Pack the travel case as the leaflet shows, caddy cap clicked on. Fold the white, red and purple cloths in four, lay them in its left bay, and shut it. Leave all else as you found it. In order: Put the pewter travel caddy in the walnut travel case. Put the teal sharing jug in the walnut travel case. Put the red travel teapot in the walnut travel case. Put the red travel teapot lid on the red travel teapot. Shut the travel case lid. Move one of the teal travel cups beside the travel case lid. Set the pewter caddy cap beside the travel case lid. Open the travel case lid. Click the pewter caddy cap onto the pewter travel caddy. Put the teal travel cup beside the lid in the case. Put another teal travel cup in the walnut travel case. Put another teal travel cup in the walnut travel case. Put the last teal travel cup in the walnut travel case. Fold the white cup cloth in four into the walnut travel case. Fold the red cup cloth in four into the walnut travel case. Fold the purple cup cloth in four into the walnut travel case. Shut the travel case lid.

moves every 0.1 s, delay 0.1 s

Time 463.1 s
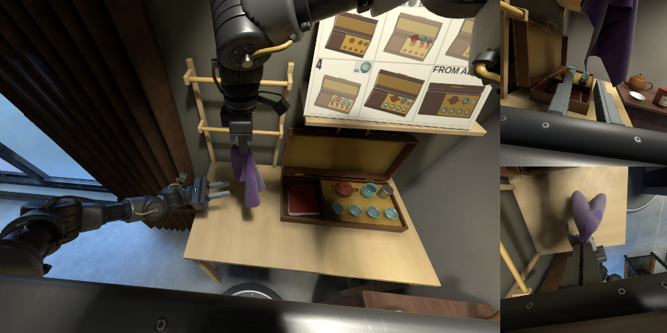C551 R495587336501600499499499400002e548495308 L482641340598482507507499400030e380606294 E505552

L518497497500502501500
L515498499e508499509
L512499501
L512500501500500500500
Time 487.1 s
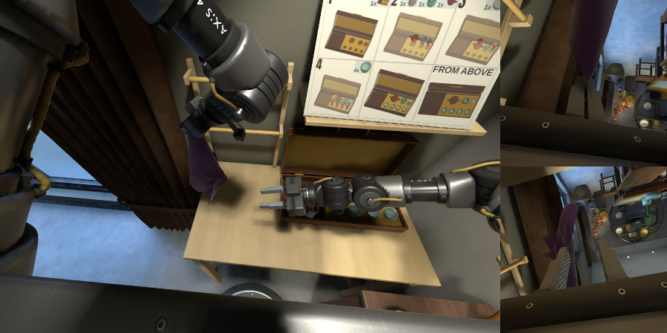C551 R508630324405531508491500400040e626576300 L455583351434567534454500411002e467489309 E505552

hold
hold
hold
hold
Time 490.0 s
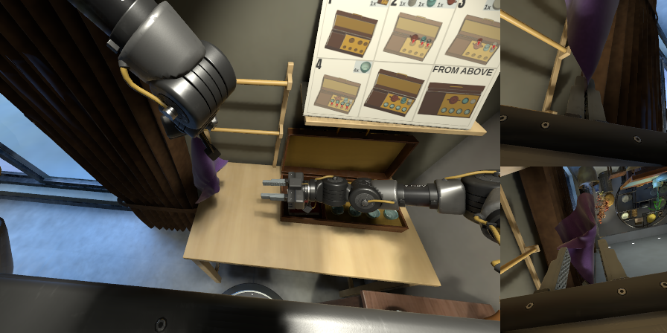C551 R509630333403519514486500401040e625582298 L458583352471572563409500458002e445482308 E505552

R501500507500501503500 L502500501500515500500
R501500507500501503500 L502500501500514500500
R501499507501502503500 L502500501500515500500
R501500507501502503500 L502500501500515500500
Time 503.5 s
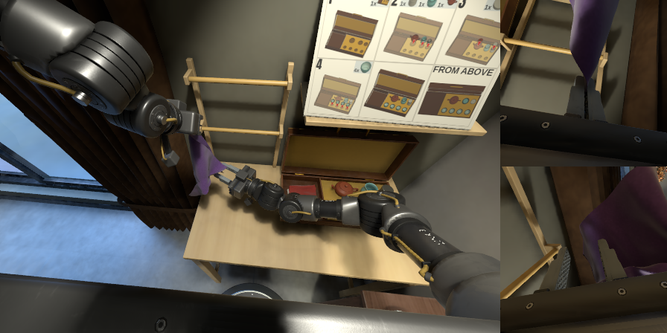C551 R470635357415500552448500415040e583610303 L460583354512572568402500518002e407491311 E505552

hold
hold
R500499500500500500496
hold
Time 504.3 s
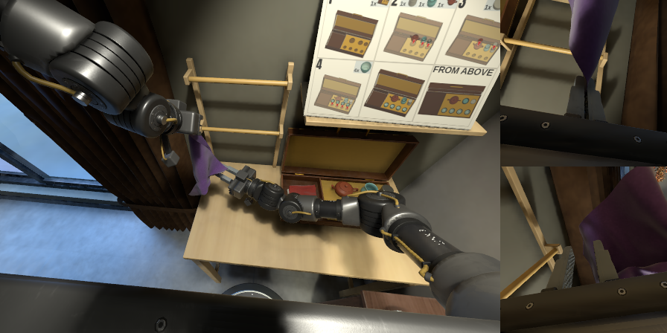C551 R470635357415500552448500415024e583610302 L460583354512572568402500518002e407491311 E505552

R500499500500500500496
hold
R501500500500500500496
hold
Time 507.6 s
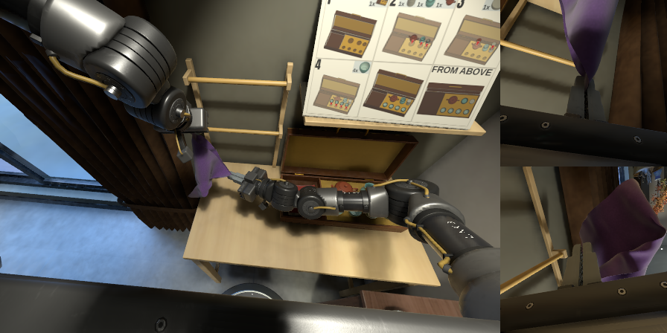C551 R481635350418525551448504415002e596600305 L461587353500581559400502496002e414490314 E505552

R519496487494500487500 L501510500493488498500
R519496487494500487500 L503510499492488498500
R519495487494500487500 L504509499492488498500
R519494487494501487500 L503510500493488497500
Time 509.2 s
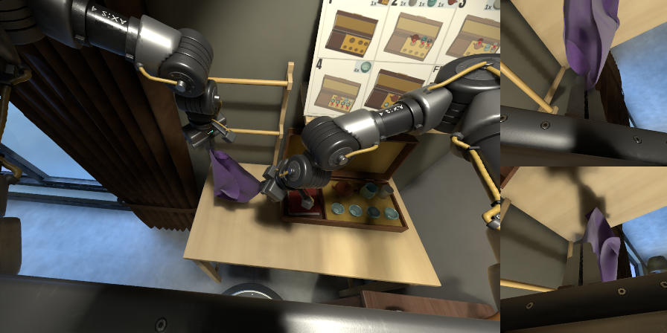C551 R510624332464585537450516415002e590540323 L468606354494598520426509433002e422505325 E505552

R513491493494502486500 L509514500496489493500
R513491494494503486500 L509515501496489493500
R512490494494503486500 L510515501496489493500
R512490494494503487500 L510515500497489493500
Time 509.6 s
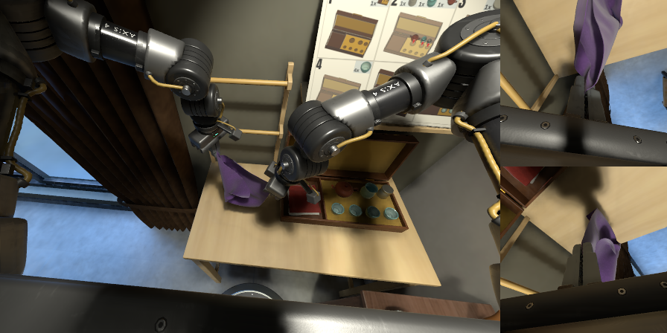C551 R516620330482593531450518415002e581528323 L472612354500599513439511421002e421512328 E505552

R510490494495502488500 L510514500498489493500
R507494496497501492500 L507509500498493496500
hold
R501500500
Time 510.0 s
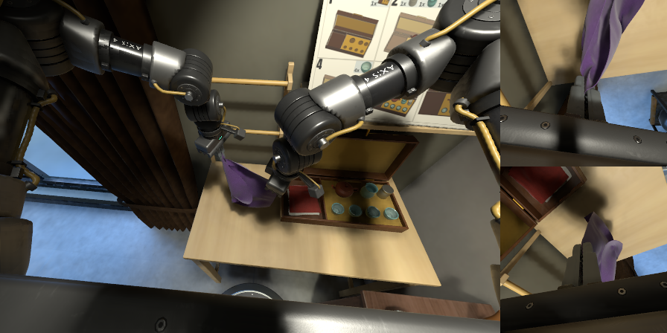C551 R519617328496596526451521416002e573520322 L475617354506599510450512414002e420518330 E505552

hold
hold
hold
hold
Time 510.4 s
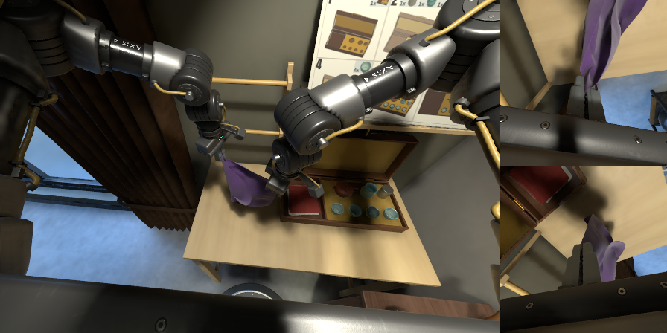C551 R519617328496596526451521416002e573520322 L475617354506599510450512414002e419518330 E505552

R499500500
R499500500
hold
hold
hold
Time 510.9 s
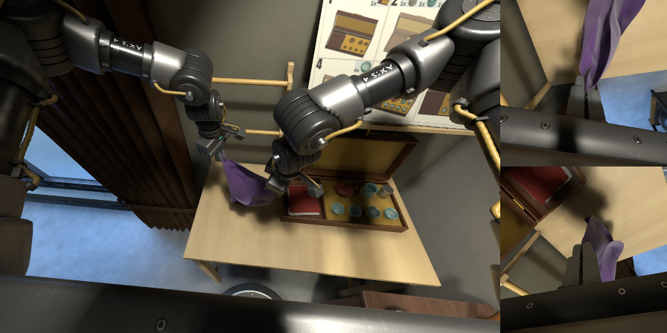C551 R519617328496596526451521415002e573520322 L475617354506599510450512414002e419518330 E505552

hold
hold
R500500499 L501500499500507499500e498497499
L502500498500514498500
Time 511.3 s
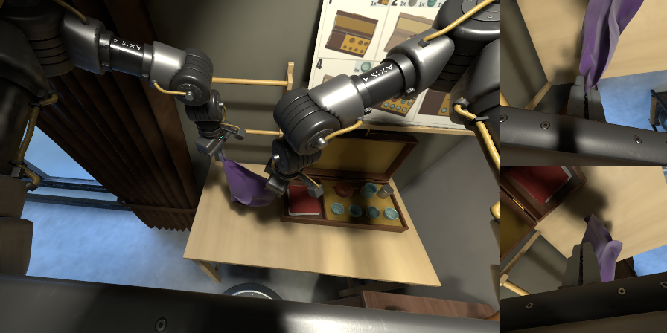C551 R519617328496596526451521415002e573520322 L475617354506599510450512414002e419518330 E505552

L502500498501518497500
L501500498501519497500
R499500499 L501500498501519497500
L501500498501518497500
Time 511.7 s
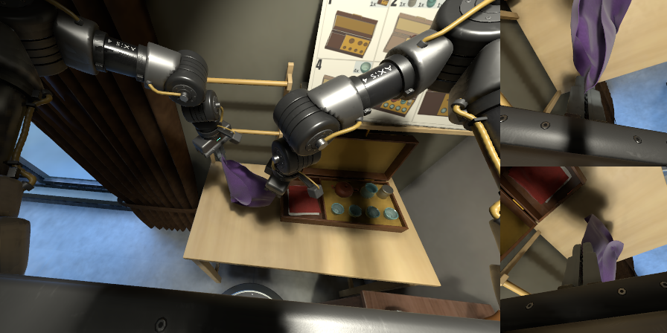C551 R519618328496596526451520415002e573520322 L476617354512599509432515428002e417518330 E505552

R499499499501500501500 L502500498502519497500
L502499498502519497500e495499498
L502499498502518497500
L502499498502518497500
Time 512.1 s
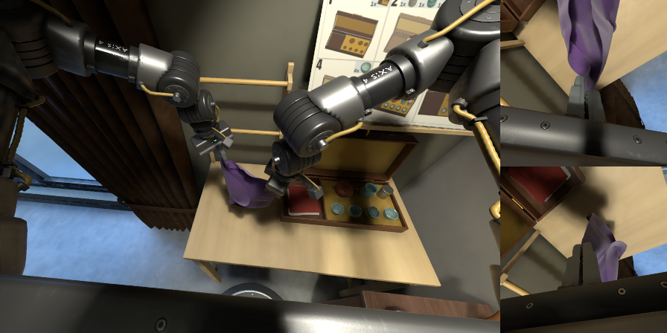C551 R519617327495596527451521416002e573520322 L476617353518598507416519449002e413518329 E505552

L501500498502519497500
L501500499503519497500
R499500499 L501500499503518497500
R500500499500500501500 L501500498504518497500
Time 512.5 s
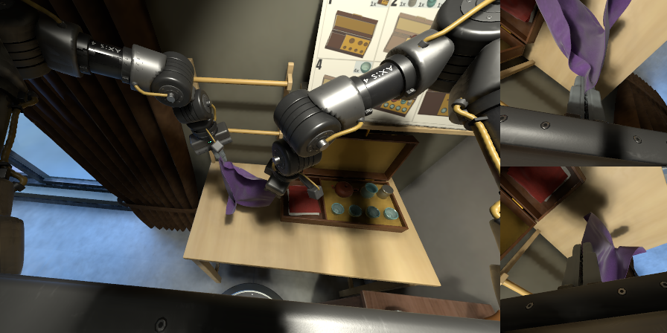C551 R519617327495596527450521416002e573520322 L477617352523597505407524474002e410519328 E505552

R500500499 L501500498504518496500
R500500499 L501500498504518496500e493498497
L501500499504518496500
L501499499504518496500
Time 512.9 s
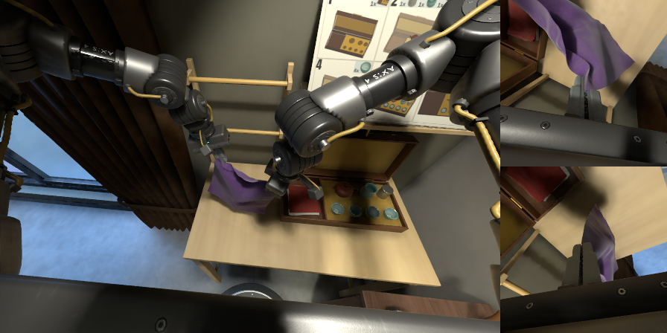C551 R518617327494596527450520416002e573520322 L477617352529596504404529500002e407519327 E505552

R500500499501499500500 L501499499504518496500e490508499
L501500499505518496500e489513500
R499500499 L501500499506518496500
R499500499500500501500 L500500498506518496500
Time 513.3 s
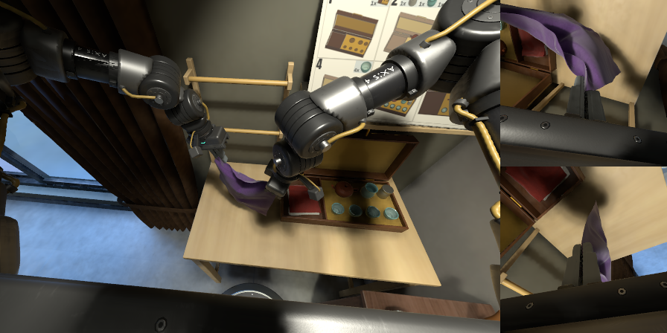C551 R518617327493596527451521415002e573520322 L478617351535594501410534526002e403521327 E505552

L500500498506518496500
L501500499506517496500
L501500499506517496500
L500500499506517496500
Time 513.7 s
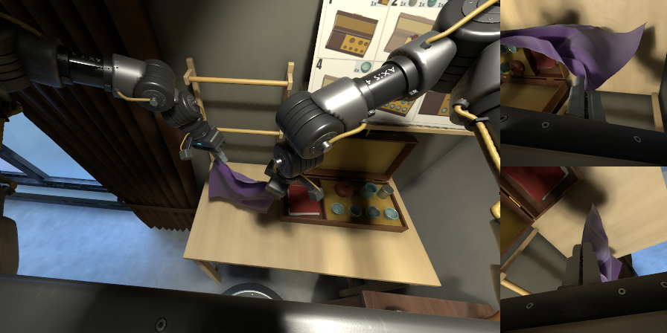C551 R518617327493596527451520415002e573521323 L478617351540591500421535551002e400523326 E505552

R499499499 L500500499506517495500
L500500499507518495500
R499500499501500501500 L500500499507517495500
L500499499507516496500e489510498
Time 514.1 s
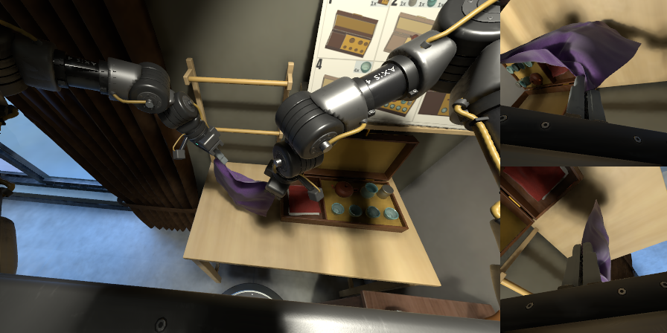C551 R518617326493596527451520415002e573520322 L478617351546589498439533572002e397525325 E505552

L500500499505510497500
L500500500
hold
hold
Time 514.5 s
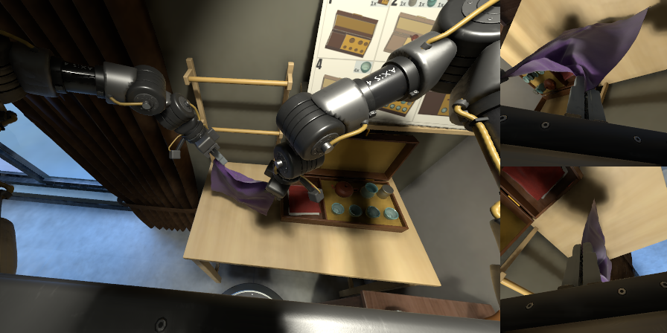C551 R518617326492596528451521416002e573521322 L478617350549587497452530582002e394528325 E505552

hold
hold
hold
R501499500 L501499500
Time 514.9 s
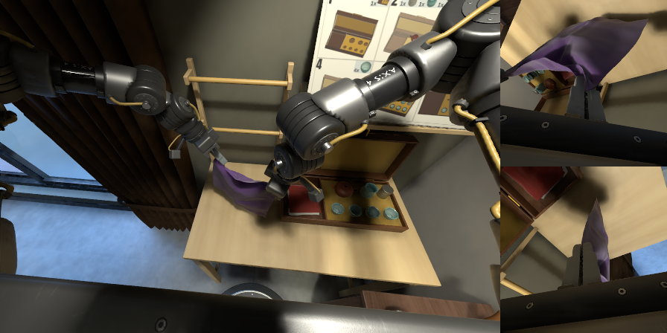C551 R518617326492596528451521416002e573521323 L478617350549587497452530582002e394528325 E505552

hold
hold
hold
hold
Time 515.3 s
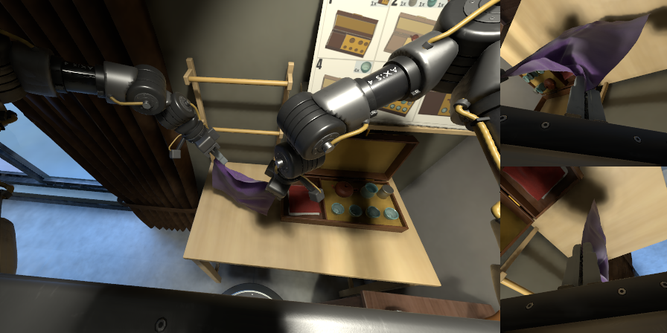C551 R518617326492596528451520416002e574521322 L478617350549587497452530582002e395527325 E505552

hold
hold
hold
hold
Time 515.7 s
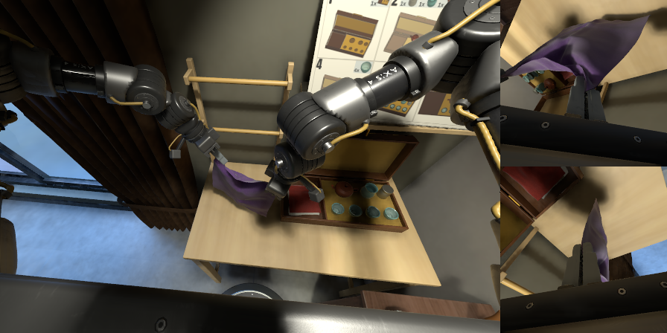C551 R518617326492596528451521416002e574521322 L478617350549587497452530582002e395527325 E505552

hold
hold
hold
hold
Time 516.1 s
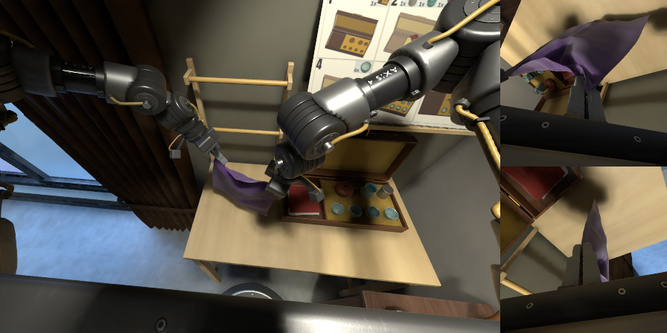C551 R518617326492596528451521416002e574521322 L478617350549587497452530582002e395527325 E505552

hold
R501504500 L501508501
R502508501 L501516502499501500500
R502511502 L501521503499501499500
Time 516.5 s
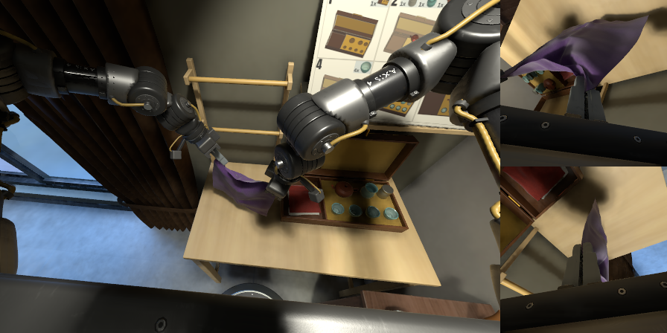C551 R518618327492596528451521416002e574521323 L478619351549587496452531582002e395528325 E505552

R501511503 L501521504
R501511503500500499500 L501521504500499499500
R502510502 L501520502
R502510501e499507502 L501520502499500499500
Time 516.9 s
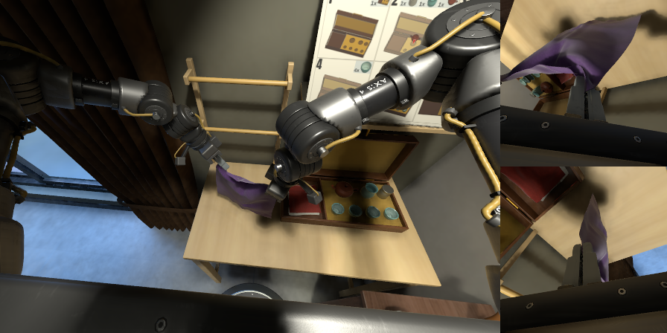C551 R519623328492596528451521415002e574525324 L479627352550586495452532582002e396535327 E505552

R501509501e498504501 L501518503
R501506501e499503501 L501513501
L500505500
hold
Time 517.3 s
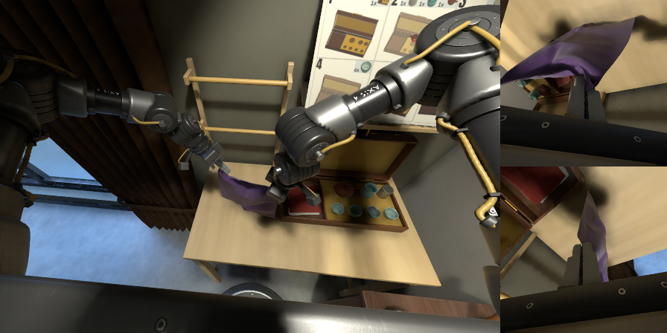C551 R519626328493596528451521416002e573527324 L479634353551586494453533582002e398540328 E505552

hold
hold
hold
hold
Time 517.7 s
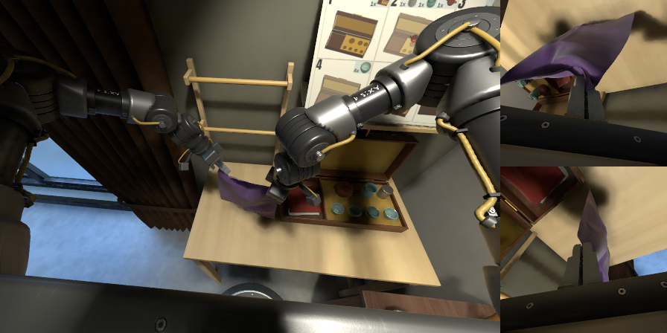C551 R519626328493596528451521416002e574528325 L479634353551586495453533582002e398540329 E505552

hold
hold
hold
hold
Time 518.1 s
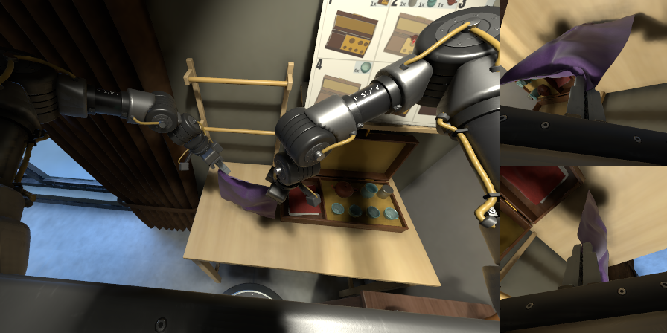C551 R519626328493596528451521415002e574528324 L479634353551586495453533582002e398540329 E505552

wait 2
R497503496 L498503496
R495506491 L495505492
R494507489 L493507489
R493507489 L493506489
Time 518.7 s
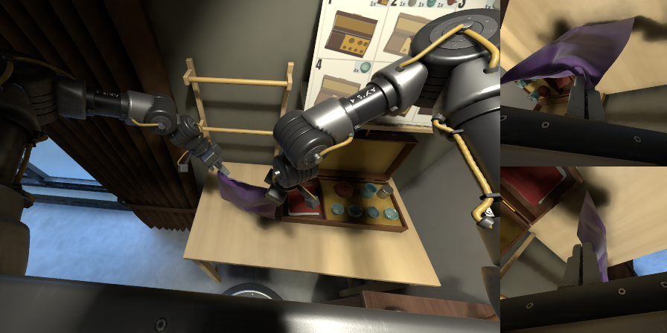C551 R518627326492596528451521415002e571528325 L478635351551586495453533582002e396541328 E505552

R493507489 L494507489
R494507489 L494507489
R495509490 L494509489
R494511490 L494510489e488515495
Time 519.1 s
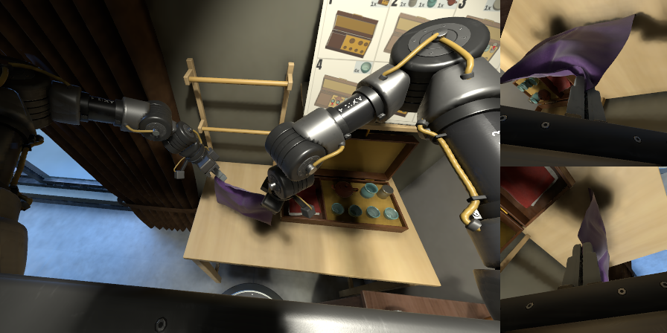C551 R516630322493596528451521415002e566531325 L475638347551586495453533582002e393543327 E505552

R494511489 L494511489e488515496
R493511489 L494511490
R493511489 L494510490
R494512489 L494512489
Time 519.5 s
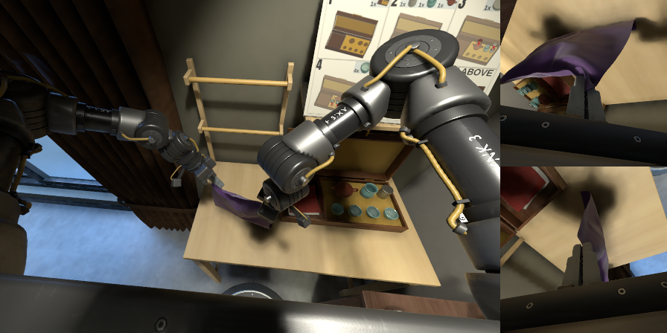C551 R513635318493596528451521415002e561535326 L473642343551586495453533582002e390548325 E505552

R495510490 L494510490
R494511490 L494511489
R494511489 L494511489
R494511489 L494511490
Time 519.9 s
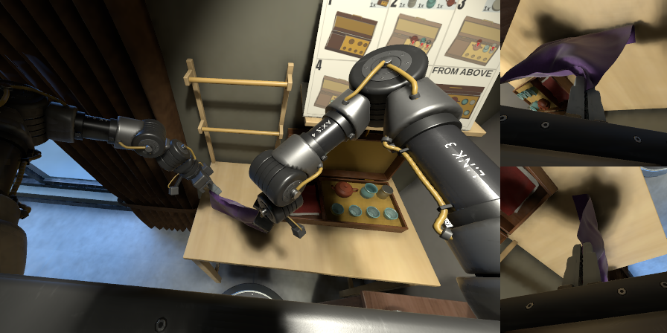C551 R511640314492596528451521416002e555540326 L470647339551586495453533582002e387551324 E505552

R494511489 L493511490
R494511489 L494511489
R494511489 L494511489e489515492
R494511489 L494510490
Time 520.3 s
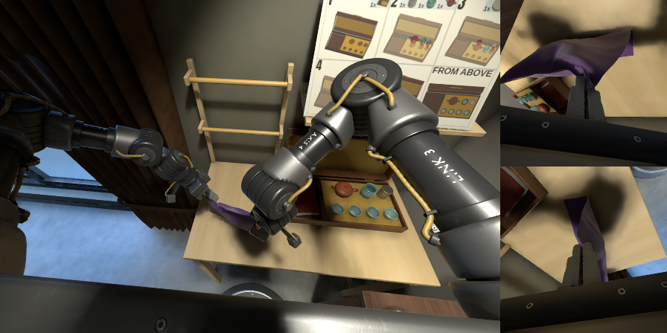C551 R508644309492596528451521416002e549545326 L468652334551586495453533582002e385555322 E505552

R493511490 L493511489
R493511489 L494511489
R494511489 L494511490
R495511489 L495511490
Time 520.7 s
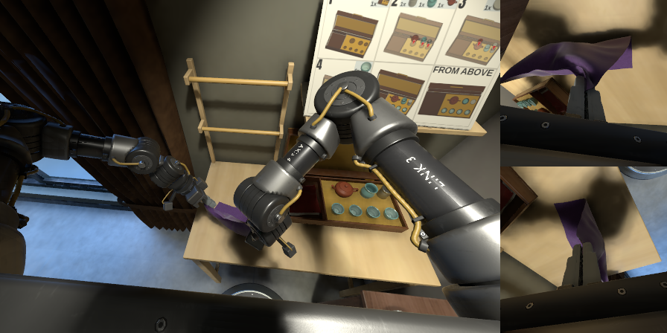C551 R505648305493596528451521415002e543549325 L465656330551586495453533582002e381559319 E505552

R494511490 L495510490
R494511490 L494510490
R494511489 L494511489
R494510490e486508496 L494511490
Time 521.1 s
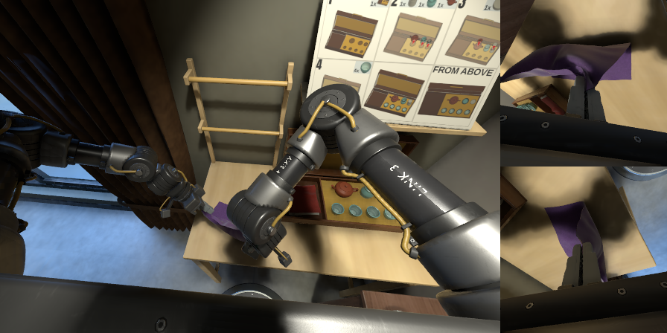C551 R503653301492596528451521415002e537554323 L463660326551586495453533582002e379563317 E505552

R496506493 L496507493
hold
R500501500499500500500
hold
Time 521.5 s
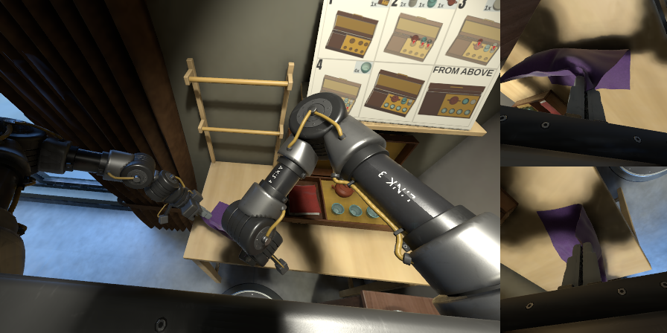C551 R501656298493596528451521416002e534557322 L462663323551586495453533582002e378565316 E505552

R501500500
hold
hold
hold
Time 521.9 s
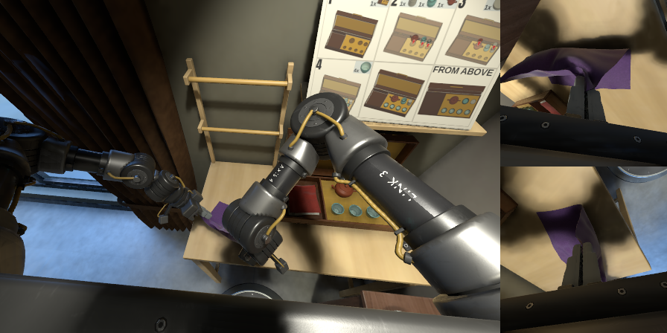C551 R501656298492596527451520415002e534557322 L461663323551586495453533582002e378565316 E505552

R502503504498500502500 L502502502498500500500
R504506508495500504500e539513510 L503504505497499500500
R507508511493500504500e552522510 L504506507496499501500
R508508511492500505500 L505506506496499501500
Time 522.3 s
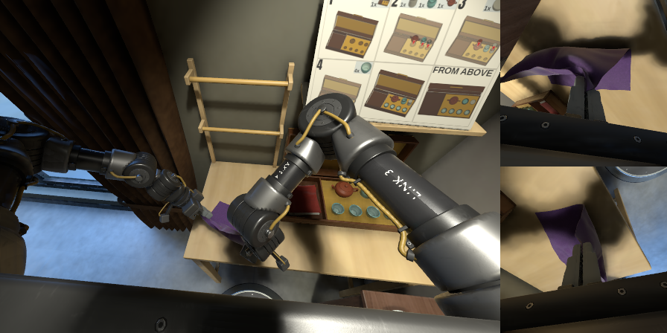C551 R502657300490597524450517415002e542559324 L462664324551586493452535581002e380565317 E505552

R507507510492500505500 L504506506496499501500
R505507509493500505500 L503506505497500501500
R504507508493500504500 L502506505497500500500
R505507508493500504500 L503506505496499500500
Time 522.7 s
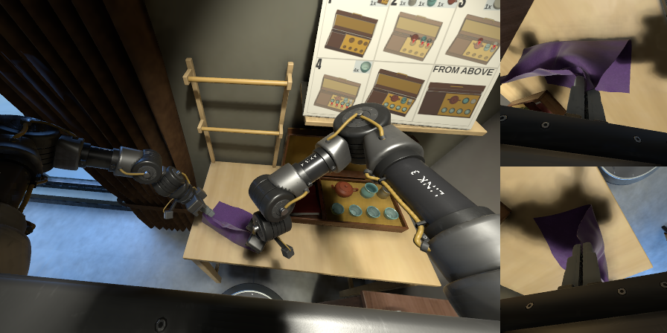C551 R504660303484598514450504414002e560565326 L463666326550586489451539578002e383566319 E505552

R506508510493500505500 L504506506496498501500
R507510510492500505500 L504507506496499501500
R507510510492500505500 L504507506496499500500
R506510510493500505500 L504507506495499500500
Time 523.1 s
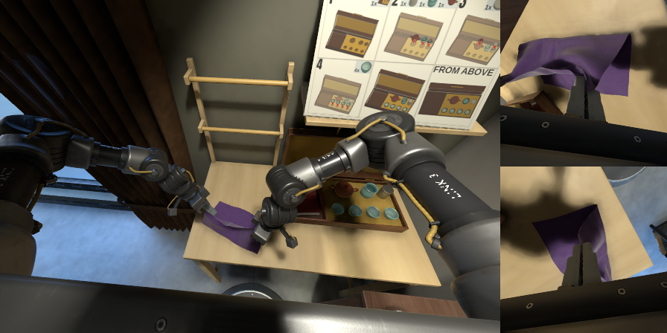C551 R507664307479598503450492414002e573568325 L465669329550586485450542575002e387568321 E505552

R505510509493500505500 L504506506495498500500
R505510508493500504500 L503506505496498501500
R506510509492500504500 L503507505496499501500
R506510509493500505500 L504507505496499500500
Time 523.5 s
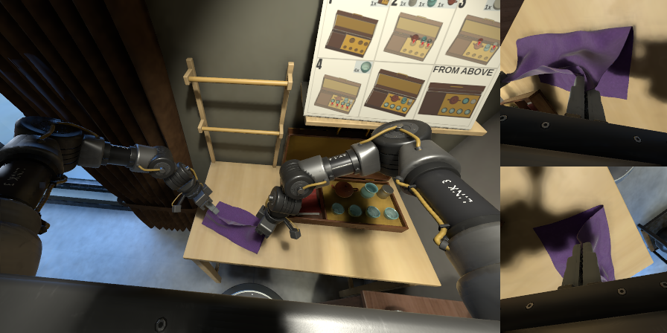C551 R509668311473596493451480415002e582572323 L466672331550585480448547571002e390570323 E505552

R505510508493501504500 L503507505496499500500
R504509507494501504500 L502506504496499500500
R503509505494500504500 L502506503497499501500
R503509505495500504500 L502506503497499501500
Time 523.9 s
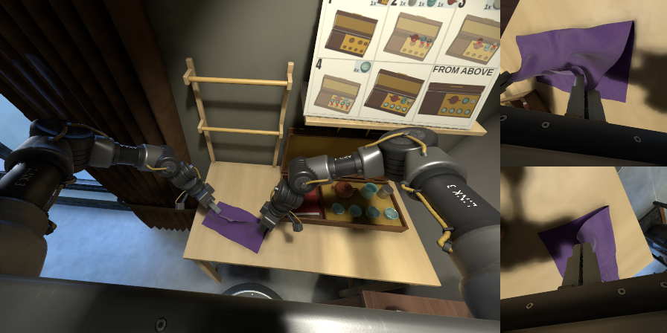C551 R511672314467593484452469418002e587576321 L467674333550583476447551568002e394573324 E505552

R503508505495500503500 L502506503497499501500
R503508505494500503500 L502506503496499500500
R503509505494500503500 L502506504497499500500
R503509505495500503500 L502505504497499500500
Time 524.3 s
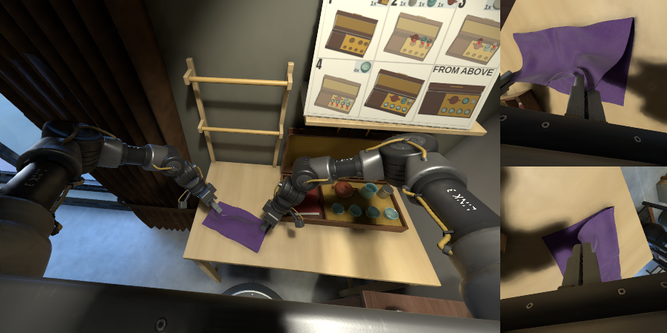C551 R512676317463590476454460421002e588579319 L468677335549583473445554564002e398575325 E505552

R502506503497500502500 L502503502
hold
hold
hold
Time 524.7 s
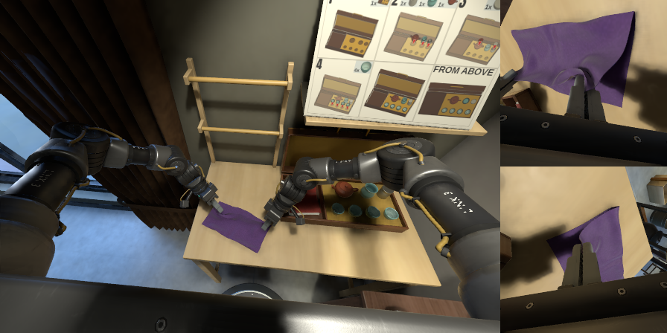C551 R513678318460587472455455423002e588581319 L469679336550582471445555562002e400576326 E505552

hold
hold
R501502502499500501500 L500502502498498501500
R502505503498500501500 L501504504496497502500
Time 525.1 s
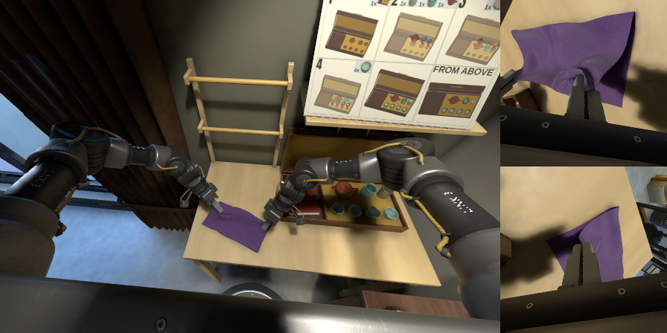C551 R513678318460587472455455423002e588581319 L469679336550582471445555562002e400576326 E505552

R503507504497500501500 L502505504495497502500
R503506505498500501500 L502505505496497502500
R503506505498500502500 L501504505496497502500
R502506504 L501504505496497502500
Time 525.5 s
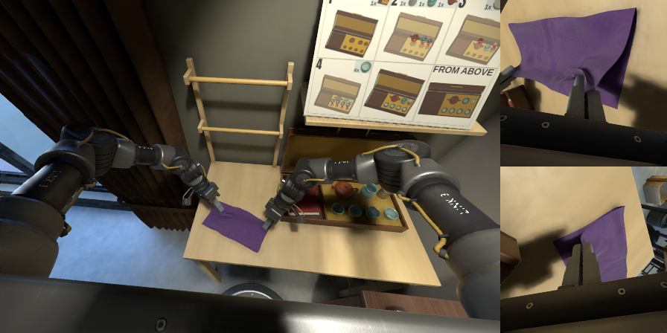C551 R514681320458586469456451425002e587582318 L469681338549581468440558556002e403578326 E505552

R501504502499500501500 L502502502497498501500
R501501501 L501501501
L500500500
hold
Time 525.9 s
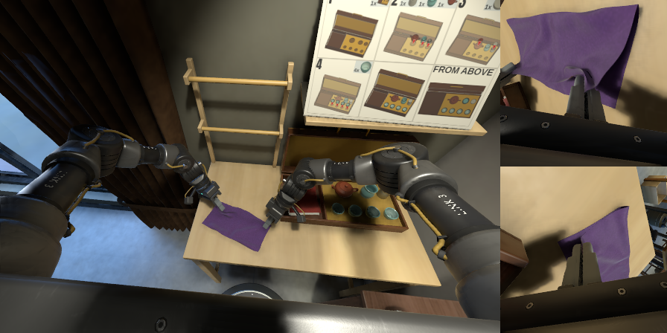C551 R515682321457585468456450425002e587584318 L470681339548581466438559553002e406579327 E505552

hold
hold
R500500500500500500518 L500500500500500500524
hold
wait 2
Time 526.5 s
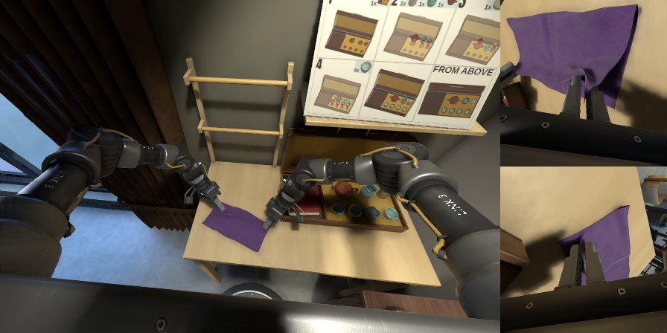C551 R515682321457585468456450425015e587583318 L470682339548581467438559553016e406579327 E505552

hold
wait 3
R502497501501500499500 L498497503
R504494503 L497494506
R505492505502500499500 L496492508
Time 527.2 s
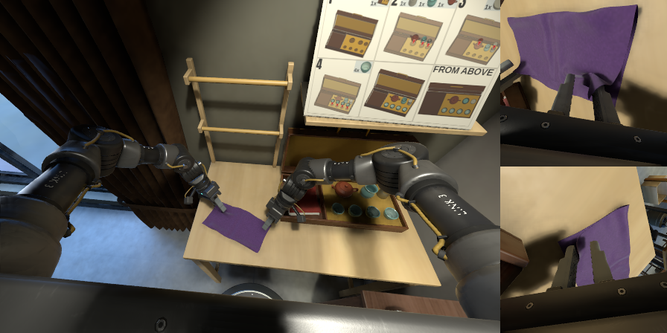C551 R515682321458585468456450425020e587583318 L470681339548581466438559553026e406579327 E505552

R505491505503500498500 L496491508500499501500
R505487505506500497500 L495487510502498503500
R504483505508500495500 L494483511503496505500
R504480505510500494500 L493480512504495506500
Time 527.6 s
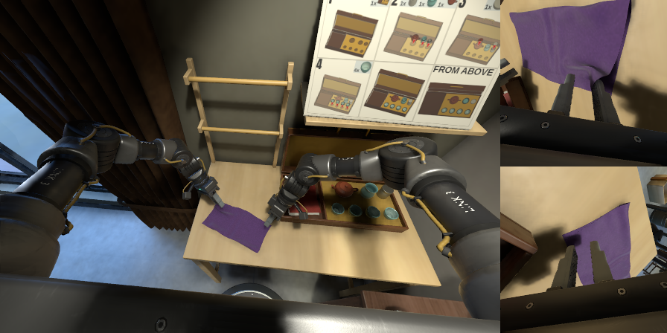C551 R517678323460587473455455423020e589579319 L468677342547582468437557552026e405576328 E505552

R504481504510500494500 L494481511504496506500
R503488502506500496500 L496488507
L499495503501499501500
hold
